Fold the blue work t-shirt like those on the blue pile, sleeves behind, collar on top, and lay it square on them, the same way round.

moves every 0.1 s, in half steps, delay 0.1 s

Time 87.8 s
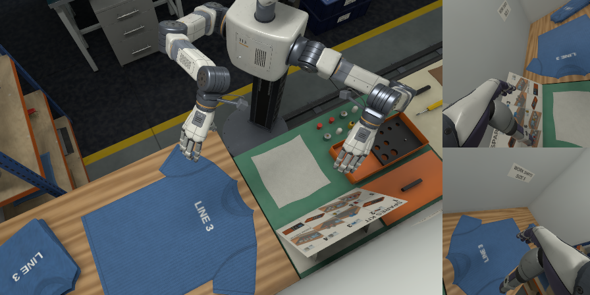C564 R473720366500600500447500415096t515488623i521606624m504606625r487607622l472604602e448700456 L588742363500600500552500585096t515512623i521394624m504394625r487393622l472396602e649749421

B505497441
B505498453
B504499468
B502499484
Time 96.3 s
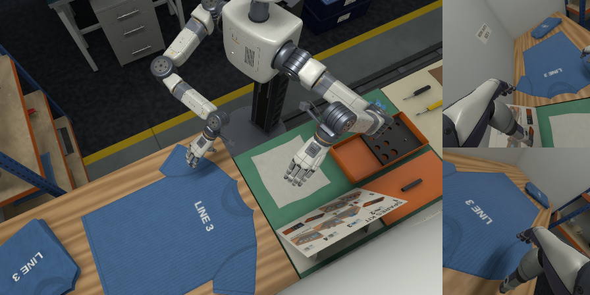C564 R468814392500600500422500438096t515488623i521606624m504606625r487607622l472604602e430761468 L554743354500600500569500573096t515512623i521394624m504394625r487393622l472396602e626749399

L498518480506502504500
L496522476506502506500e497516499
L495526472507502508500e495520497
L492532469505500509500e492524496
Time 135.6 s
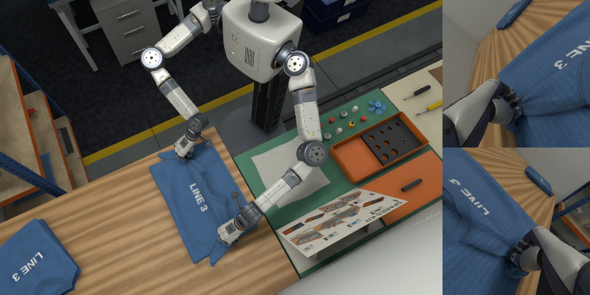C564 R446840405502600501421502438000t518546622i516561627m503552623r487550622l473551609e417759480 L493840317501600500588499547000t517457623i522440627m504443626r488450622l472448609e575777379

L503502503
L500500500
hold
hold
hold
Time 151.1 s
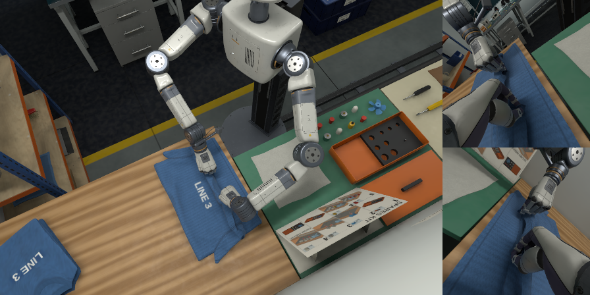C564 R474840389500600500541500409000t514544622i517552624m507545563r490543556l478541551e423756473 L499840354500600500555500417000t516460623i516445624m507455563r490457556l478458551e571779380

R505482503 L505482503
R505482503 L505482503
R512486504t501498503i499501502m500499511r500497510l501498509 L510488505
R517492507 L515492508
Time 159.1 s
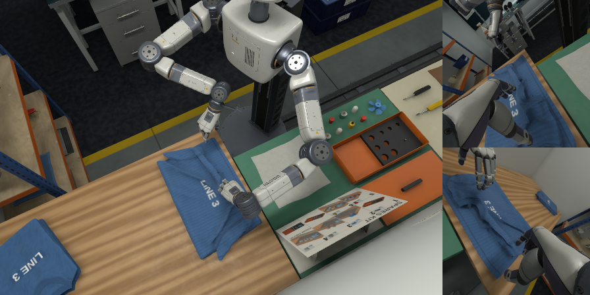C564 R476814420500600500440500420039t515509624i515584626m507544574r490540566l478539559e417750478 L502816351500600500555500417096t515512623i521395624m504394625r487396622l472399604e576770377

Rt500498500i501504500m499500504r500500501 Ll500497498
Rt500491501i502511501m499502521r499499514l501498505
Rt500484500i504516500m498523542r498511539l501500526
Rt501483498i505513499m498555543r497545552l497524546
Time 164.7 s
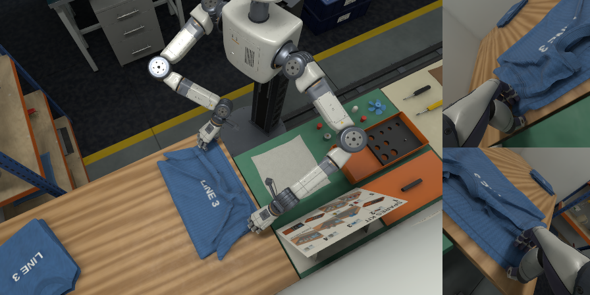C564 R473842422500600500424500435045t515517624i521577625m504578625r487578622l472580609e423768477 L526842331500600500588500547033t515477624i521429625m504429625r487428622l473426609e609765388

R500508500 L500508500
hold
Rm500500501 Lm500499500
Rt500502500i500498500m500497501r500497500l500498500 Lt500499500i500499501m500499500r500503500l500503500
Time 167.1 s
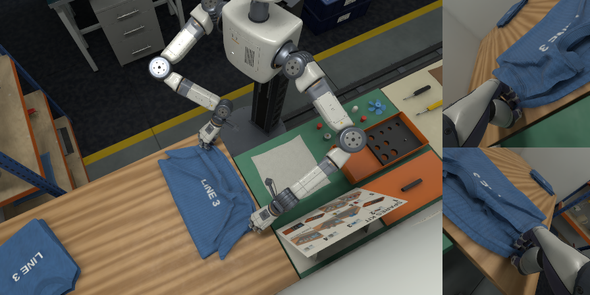C564 R473843422500600500424499435002t517545620i521561624m504564624r487563622l472566609e423769477 L526843331500600500588500547002t516457621i521441624m504439624r488441622l472439609e608765388

Rt502516493i499487496m500495499r500497500l501497500 Lt502481491i499512496m500506498r500501500
Rt502517492i500486496m500495499r500497500l501497500 Li499512496l500501500
Rt502518491i500485495m501494498r500497500l500497500 Lt502481491i499513496m501507498r500502500l500502500
Rt502518491r500497500l500497500 Lt502480490i500514495
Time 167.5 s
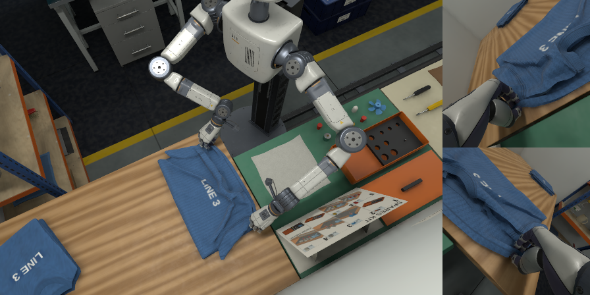C564 R473843422500600499424499435000t517546620i521561625m504561624r487559622l473562609e423769477 L526843331500600500588500547001t516456621i520441624m504440624r488442622l472440609e608765388

Rt502519490i499484494m500494498 Lt502479490m501508498r500502500l501502500
Li500515494m500508497
Rm500493498l500499500 Ll500501500
Rr500499500 Lt502478489r500501500l500501500
Rt502520490
Ri500483494
Rl500499500
Rr500499500
Rm500493497
Lm500508497
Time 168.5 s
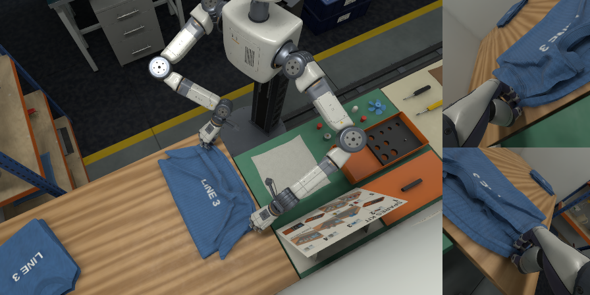C564 R473843422500600499424499435000t517545621i521560625m504560624r487556622l472558609e423769477 L526843331500600500588500547000t517456621i522441624m504441625r488445622l473443609e608765388

hold
Ll500501500
Rt502521489 Lr500501500
R500500500 L500498500m501508497
R500488500 L500488500
R500476500i499482493 L500476500i498516494
R503468501m501493497 L500468500
R503460501498498501500l500499500 L498458501499500503500t502477489m501509496
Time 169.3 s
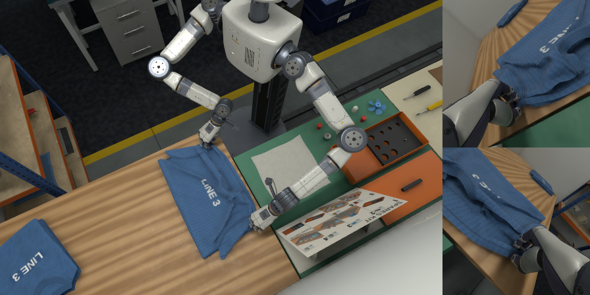C564 R473841422500600500424500435000t517546621i522561625m503560624r487556622l472558609e423768477 L526841331500600500588500547000t517456621i522441625m504442625r488446622l472444609e609764388

R501446502496494506500e492466494 L496446501496500508500
R496434501492492509500e489452493 L496434499495500510500r500501500l500501500
R499430503490490509500 L496430499496500512500t502477488i499517493m500509496
R499430503490490509500 L496428499494500513500
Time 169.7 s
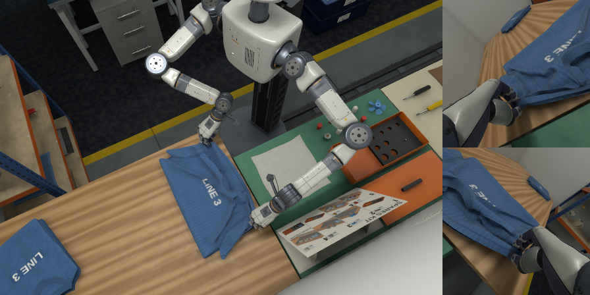C564 R473829422496600496427494432000t518546621i523561625m504560624r487555622l472557609e420759476 L525829331495600497588506547000t517456622i521440625m505442625r488447622l472445609e613758389

R499430503490490509500 L494430500494500513500
R494428500490492509500e488454502 L491428497493500511500
R487426498492494509500e489448504 L484426495495500510500
R482424496492496509500e484450509 L479424492495500510500i498518493
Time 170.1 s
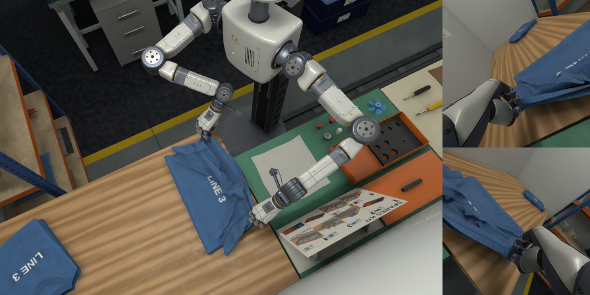C564 R472816423491599490431486429000t518546621i523561625m504560624r487555622l472557609e419753476 L524817331488599493587514547000t517456622i522440625m504442625r488447622l472445609e616753390

R479422492492496507500e485450513 L478422490495500510500
R479426494492496507500e484450516 L479424492495500510500e500496500
R479424494492496507500e487450517 L479424492495500510500e499490498
R479424494492496507500e489452518 L479426492497500509500
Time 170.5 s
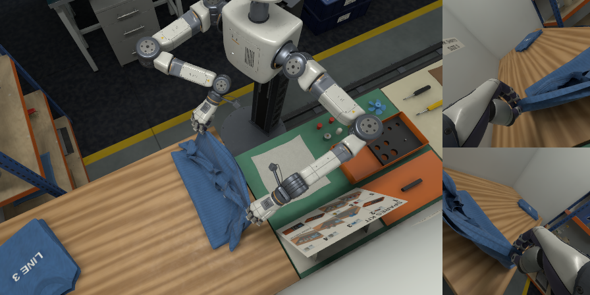C564 R468801421486598484434478428000t518546621i523561625m504560624r487555622l472557609e416743478 L519801329481598490586522546000t517456622i522440625m504442625r488447622l472445609e617751390

R480422492492496507500r500499500e486450521 L478422490495500510500
R480424492492496507500e492454520 L479424492495500510500
R479422492492498507500e490454522 L478422490495500510500
R479424494492498507500e489456525 L479422492495500510500
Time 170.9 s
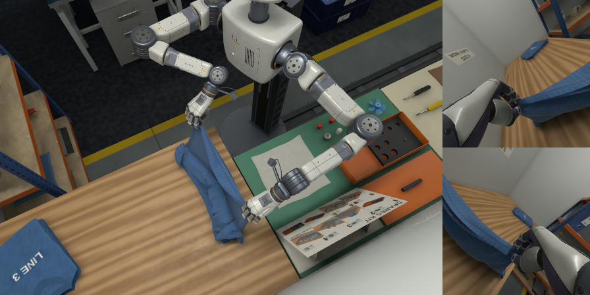C564 R464786419482596478437471428000t518546621i523561626m504560624r487555622l472557609e413733482 L515786327474596486584529545000t517456622i522440625m504442625r488447622l472445609e616750390

R479424494492496507500e489456529 L478422490495500510500
R479424494490496508500e492458528 L479422492495500510500
R479424492492496507500e491460530 L479424492495500510500
R479424492492496507500e493462530 L478424490494500508500
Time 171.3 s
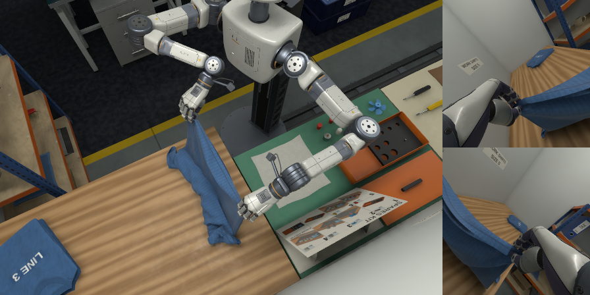C564 R459770418478593472440464428000t518546621i523561626m504560624r487555622l472557609e411724488 L510770325468593483582536544000t517456622i522440625m504442625r488447622l472445609e613751387

R479422492492496507500t501520490e494462532 L478424490495500510500
R479424494490498508500e495464529 L478424490495500510500
R479422494490498508500e497466528 L479424492493500511500
R481424494492496507500m500492497e497470528 L479422492493500511500
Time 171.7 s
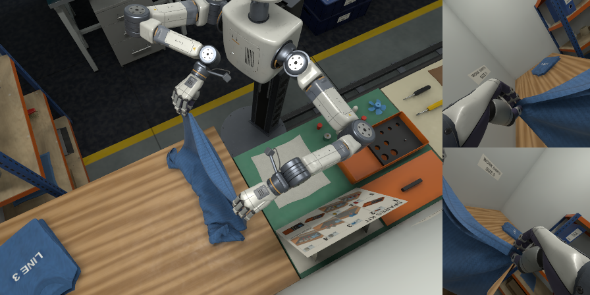C564 R455755416474590466444457429000t518547621i523561626m504560624r487555622l472557609e410717494 L505755323462590480579543543000t517456622i522440625m504441625r488447622l472445609e607752384

R479424492492496507500e497470530 L478424490495500510500
R483440493494498506500 L481440494496500508500
R491468497t501521490i497480493 L491468497
hold
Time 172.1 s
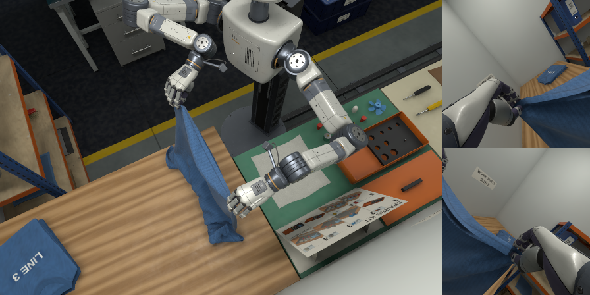C564 R451740415470587460448451431000t518547621i523562626m504559625r487555622l472557609e410711499 L501740322456587477577550541000t517455622i522440625m504441625r488447622l472445609e600751380

Rt501521489l500499500
Ri499479492m501491497r500499500
Rl500499500
Rt502522488i499478491r500499500 L498500501
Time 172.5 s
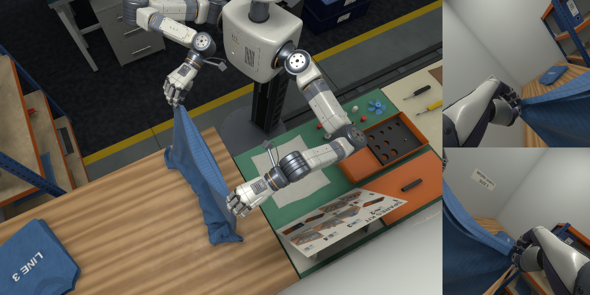C564 R451739415470587460448450431000t517547621i521562626m504559625r487554622l472556609e410710499 L501739321456587476576550541000t517455622i522440625m504441625r488447622l472445609e600751380

Rr500499500l500499500
R504500499500498500500m500491496 L504500501 B500500499
R509500497 L515500499500498500500 B501500497
R515500495500496500500 L527500499500496500500 B503499493
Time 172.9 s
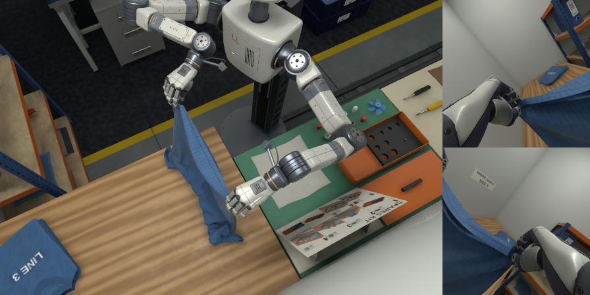C564 R451739415470587460448450431000t517547621i520562626m504559625r487553622l472555609e410710499 L501739322456587476576550541000t517455622i522440625m504441625r488447622l472445609e600751380

R522500491500496500500 L538500500500496500500 B504498489
R526500489500494500500 L548500498500494500500 B506498485
R534500488500492500500 L558500501500492500500 B507498483
R541500485500492500500 L568500499500492500500 B508497480
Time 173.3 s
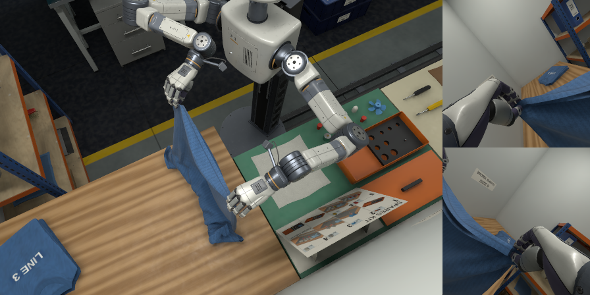C564 R451739415470587460448450430000t516547621i520562626m503559625r487553622l472555609e410710499 L501739322456586476576550541000t517455622i522440625m504441625r488447622l472445609e601750380

R546500485500492500500 L573500500500492500500 B508497479
R546498486498490501500e521490472 L576498502500492500500 B508498477
R546498485498490501500 L577500503500490500500 B508498477
R546498485500490500500 L575500502500490500500 B509498478
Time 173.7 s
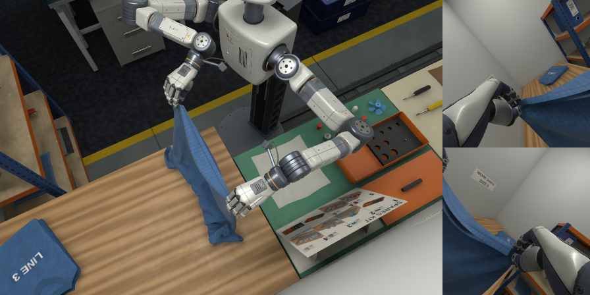C564 R451739415470586460449450431000t516547621i520562626m503559625r487553622l472555609e410709500 L501739321456586476576550541000t517455622i522440625m504441625r488447622l472445609e605740384

R544500486499492498500 L572500503500492500500 B509498479
R538502487499492498500 L564500501502492499500e547462548 B508498481
R532502489500492500500 L556500501502492499500 B506498483
R527500491 L548498502500494500500 B505499486
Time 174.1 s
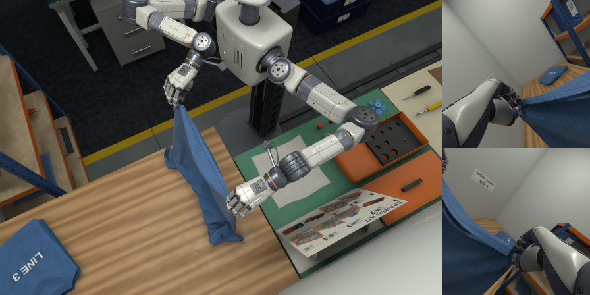C564 R451739415470586460448450431000t516547621i520562626m503559625r487553622l472555609e409708499 L501739321456587476576550541000t517455622i522440625m504441625r488447622l472445609e605732387

R524498494500496500500 L538500503 B504500489
R516498496 L527500499500498500500 B503500493
R507500496500498500500
hold
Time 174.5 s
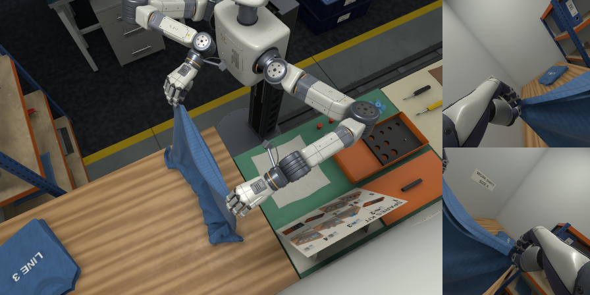C564 R451739415470587460448450431000t516547621i520562626m503559625r487553622l472555609e409708499 L501739322456587477576550541000t517455622i522440625m504441625r488447622l472445609e605729389

hold
hold
hold
hold
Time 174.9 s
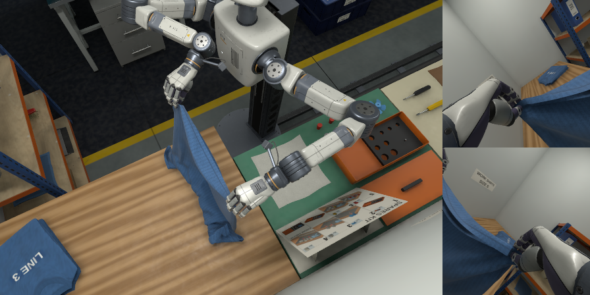C564 R451739415470586460448450431000t516547621i520562626m503559625r487553622l472555609e409708499 L501739322456587477576550541000t517455622i522440625m504441625r488447622l472445609e605729389

hold
hold
hold
hold
hold
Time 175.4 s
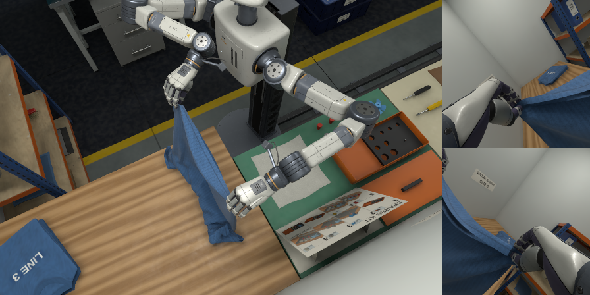C564 R451739415470586460448450431000t516547621i520562626m503559625r487553622l472555609e409708499 L501739322456587477576550541000t517455622i522440625m504441625r488447622l472445609e605729389

R500496500 L500496500
R500484500e500484500 L500484500e500484500
R500466500e500466500 L500466500e500466500
R500450500e500452500 L500450500e500454500
R501444502e501450502 L501444502e499454498
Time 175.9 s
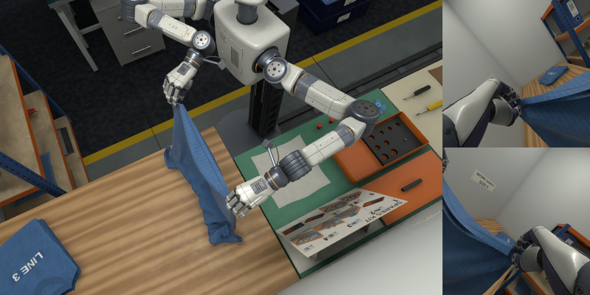C564 R451736414470587460448450431000t516547621i520562626m503559625r487553622l472555609e409705499 L501736321456587477576550541000t517455622i522440625m504441625r488447622l472445609e605726389

R501446502e501452502 L501444502e499454498
R500454500e500456500 L500454500e500456500
R500460500e499458498 L500462500e500456500
R500470500e499462498 L499472498e502456504
